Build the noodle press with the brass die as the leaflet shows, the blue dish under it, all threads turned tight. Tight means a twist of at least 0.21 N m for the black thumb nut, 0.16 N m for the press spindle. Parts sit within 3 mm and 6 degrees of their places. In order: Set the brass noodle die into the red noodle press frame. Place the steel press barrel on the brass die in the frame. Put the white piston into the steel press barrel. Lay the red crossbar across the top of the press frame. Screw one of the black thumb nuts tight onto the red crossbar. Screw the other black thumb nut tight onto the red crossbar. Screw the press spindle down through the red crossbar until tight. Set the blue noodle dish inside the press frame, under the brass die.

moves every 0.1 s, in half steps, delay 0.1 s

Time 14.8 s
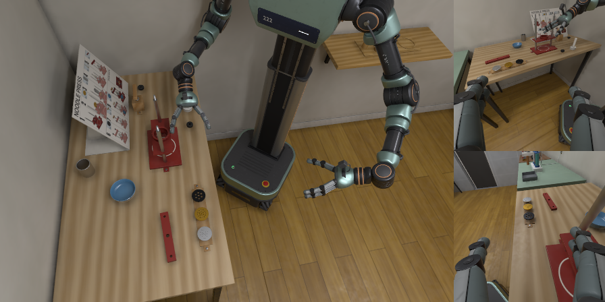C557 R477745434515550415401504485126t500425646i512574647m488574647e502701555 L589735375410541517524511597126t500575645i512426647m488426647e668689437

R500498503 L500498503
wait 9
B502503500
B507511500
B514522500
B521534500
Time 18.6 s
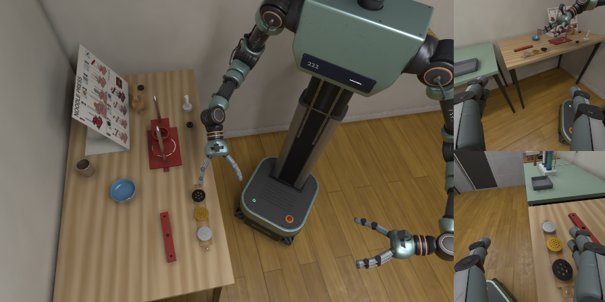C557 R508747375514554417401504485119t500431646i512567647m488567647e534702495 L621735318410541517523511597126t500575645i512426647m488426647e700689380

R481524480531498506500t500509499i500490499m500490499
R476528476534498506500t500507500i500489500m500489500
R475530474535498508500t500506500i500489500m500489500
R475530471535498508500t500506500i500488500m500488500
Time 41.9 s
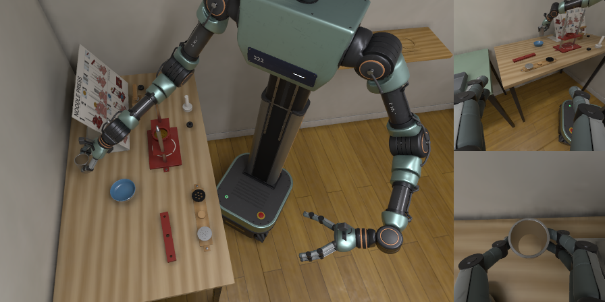C557 R375760400430570482476501597048t500466645i512532646m488532647e467699468 L578734323411541517524511596126t500575645i512426647m488426647e658688384

R531402495496486504500
R531410503494486506500
R531422509494486506500
R532438510497486506500
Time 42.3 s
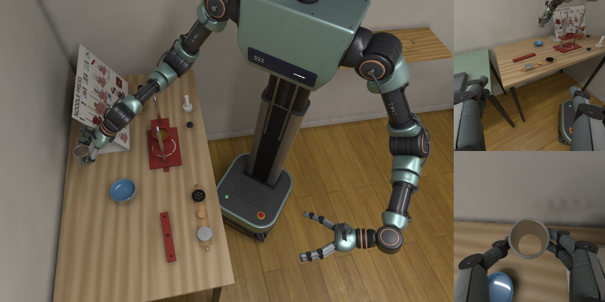C557 R382741398430567474467503594048t500466645i512532646m488532647e466697481 L578735322411541517524511596126t500575645i512426647m488426647e658688384

R530456510499488504500
R527472507497490503500
R520484506
R511492503499496501500
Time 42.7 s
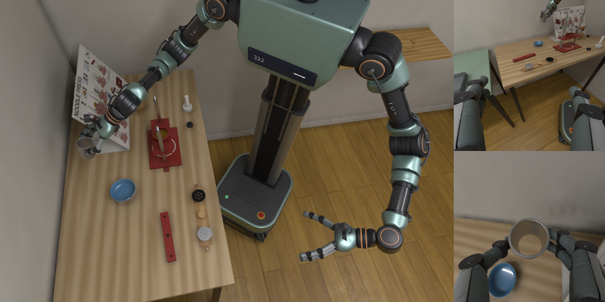C557 R389731400431564466459504591048t500466645i512532646m488532647e464693492 L578735323411541517524511596126t500575645i512426647m488426647e658689384

hold
hold
R500496503
R503486503e500490497 L501488501e499490499
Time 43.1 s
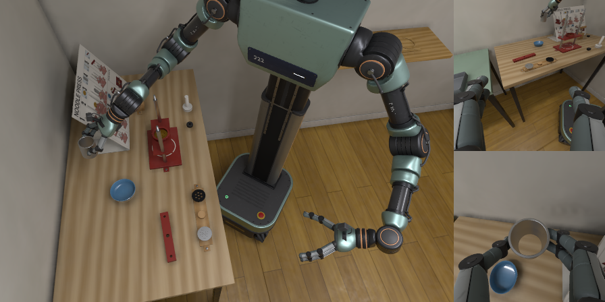C557 R389730400431564465458504590048t500466645i512532646m488532647e464693492 L578735322411541517524511596126t500575645i512426647m488426647e658689384

R503470503e501474496 L501470501e499474499
R501456501e501460496 L503456503e499458499
R500454503e501458496 L501456504e497456500
R503462503e501464496 L500462503e497464500
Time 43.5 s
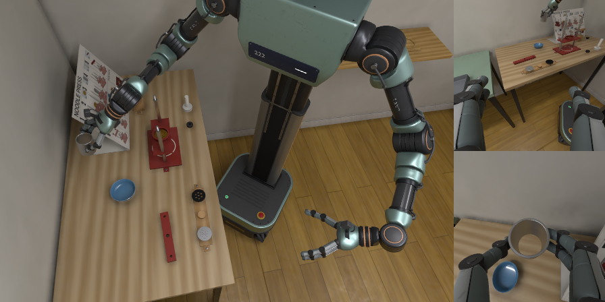C557 R389724400431564465458504590048t500466645i512532646m488532647e464688493 L578728322411541517524511596126t500575645i512426647m488426647e658684384

R503478503e503480497 L501478501e496480499
hold
L501498501
hold
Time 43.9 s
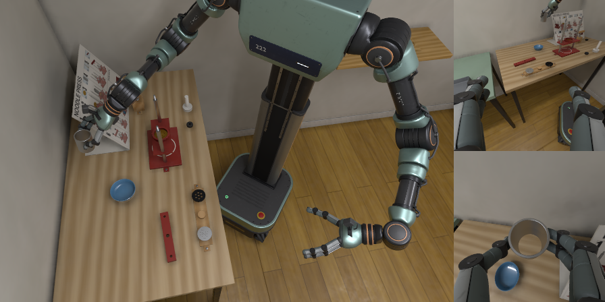C557 R389721400431564465458504590048t500466645i512532646m488532647e464683492 L578725323411541517524511596126t500575645i512426647m488426647e657678384

hold
hold
B498503495
B494511484
B489521469
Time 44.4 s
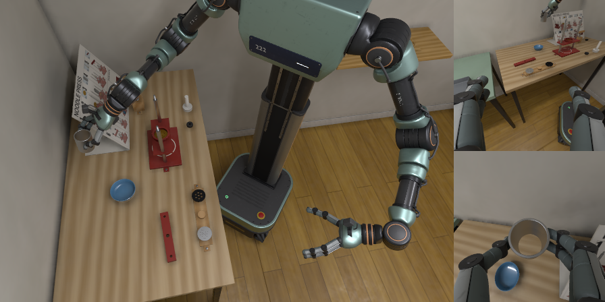C557 R389721402431564466458504591048t500466645i512532646m488532647e467683494 L577725322411541518525511596126t500575645i512426647m488426647e658678383

B485530455
B481539442
B478546433
B476549427
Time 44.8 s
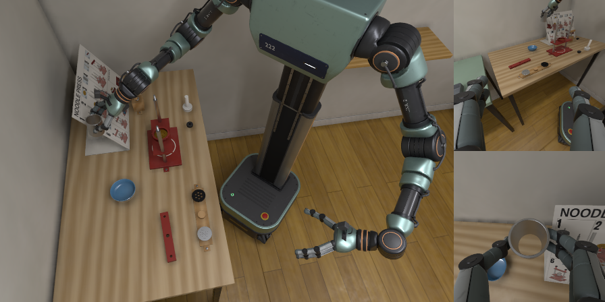C557 R398721426427564475471504596048t500466645i512532646m488532647e490683508 L574724321414541530538512592126t500575645i512426647m488426647e662678368

B476552422
B477551424
B477550426
B479544434
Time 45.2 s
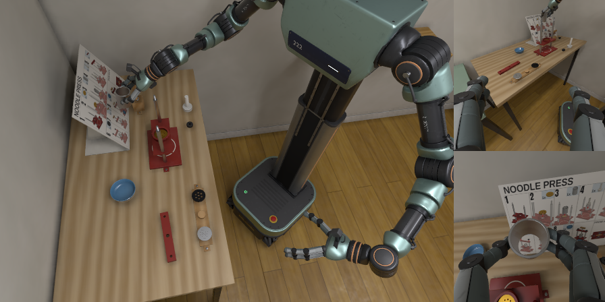C557 R419721461423564492493504600048t500466645i512532646m488532647e527683521 L568724320423541548557511581126t500575645i512426647m488426647e664679347

B482536445
B486528457
B490519470
B496509485
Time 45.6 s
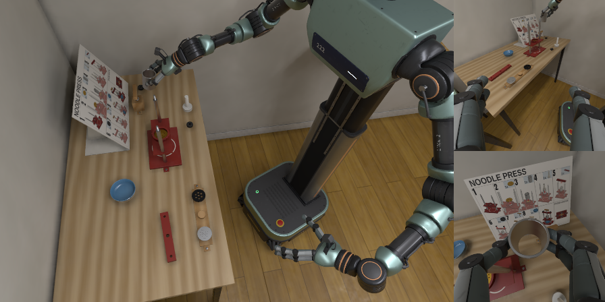C557 R437720479423563503507504600048t500466645i512532646m488532647e546683524 L564725320430541559568511573126t500575645i512426647m488426647e663679336

hold
hold
hold
hold
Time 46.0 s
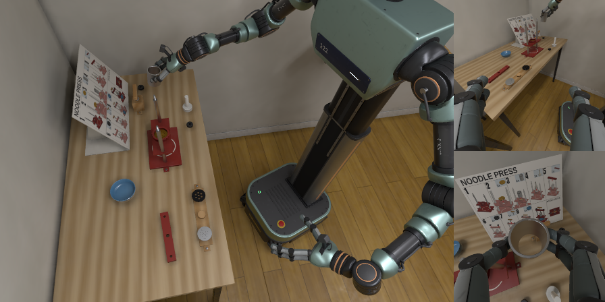C557 R439721483423564505509504599048t500466645i512532646m488532647e550683525 L562725321432541560570511571126t500575645i512426647m488426647e662679333

hold
hold
hold
hold
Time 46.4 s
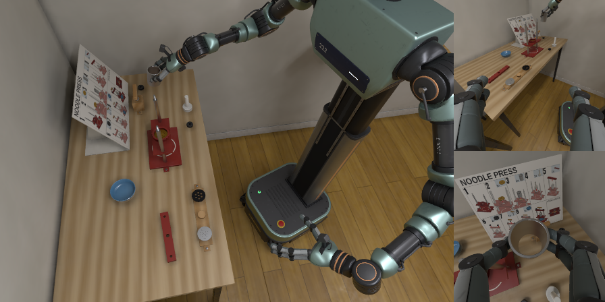C557 R439720483423564505509504599048t500466645i512532646m488532647e551683525 L563724321432541560569511571126t500575645i512426647m488426647e662678333

Rt500522494m500481495
hold
R511496497499498502500
R531494486499492502500
